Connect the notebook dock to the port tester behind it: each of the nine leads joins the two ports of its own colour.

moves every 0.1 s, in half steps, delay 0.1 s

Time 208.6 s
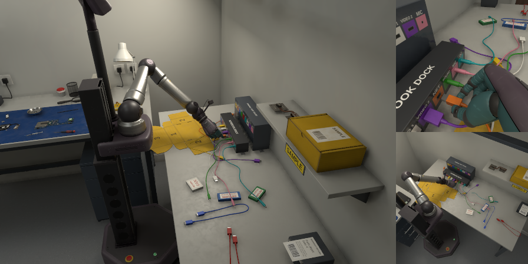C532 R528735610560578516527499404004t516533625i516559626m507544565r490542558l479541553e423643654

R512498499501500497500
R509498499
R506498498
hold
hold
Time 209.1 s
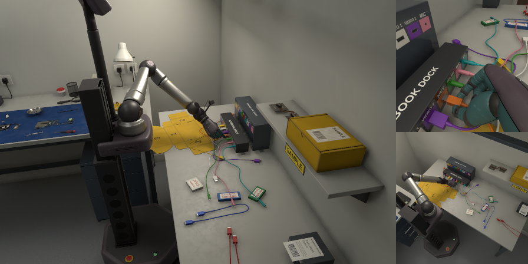C532 R530735611562577516527498404003t515533624i516559626m507544566r490542559l479541553e423645654

Ri501492498
Rt501508498i501491498m500501499r500501499
Rt502509497i502490497m500501498r500501498l500501499
Rt502511497i502488496
Rt502515495i503484494
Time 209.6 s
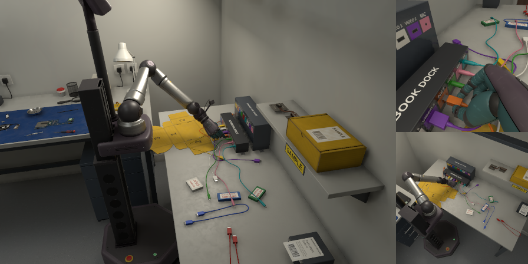C532 R531735611562577516527498404004t515533624i516559626m507545565r490543558l478541552e424645654

R502498499t503525490i505475489
R503498501500502500500t504534484i507467483
Ri507467482m500500499r500500499l500500499
R506500501i507466482
R507500503501502497500t504533484
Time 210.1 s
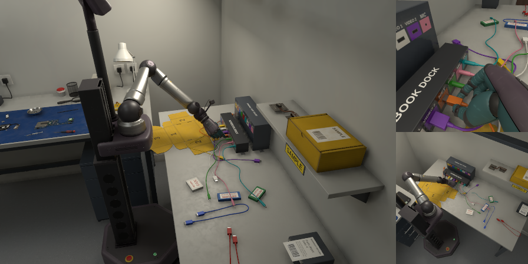C532 R531735611562577515526498403002t515535624i516558626m507545564r490543557l478542551e424645654

R508500504502504496500m500500499r500501499
R507502503503504493500
R507502503503504491500
R507506503504502488500
R507506503503502486500
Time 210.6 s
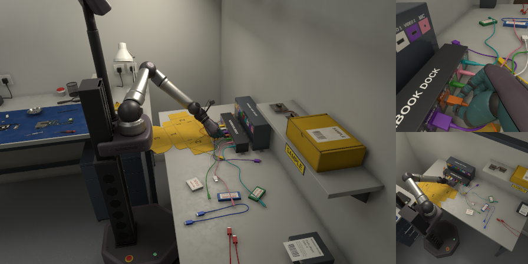C532 R532736611565575514523498403002t515535624i516558626m507545563r490543556l478542551e423647655

R507508503503500486500
R507506503503500486500e476556514
R507506503
hold
hold
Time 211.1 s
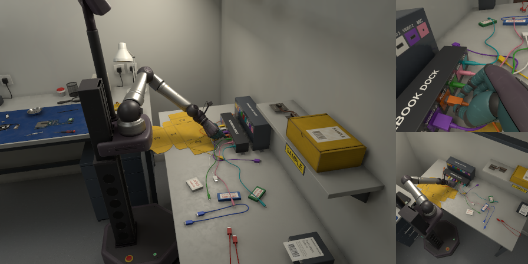C532 R532736611571569514522497403001t514535623i516558626m507545563r490543556l478542551e419656658

hold
hold
R509500503500500510500
R512496504496500522500t506532484
R515492504495500532500
R516490506493498536500
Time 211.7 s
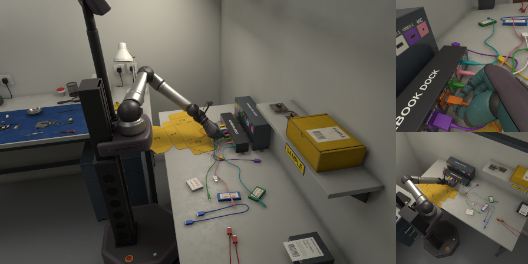C532 R532736611568572513522497402001t514535623i516558626m507545563r490543556l478542551e420653657

R519488506494498538500
R519488506495498535500
R516490506496498527500
hold
hold
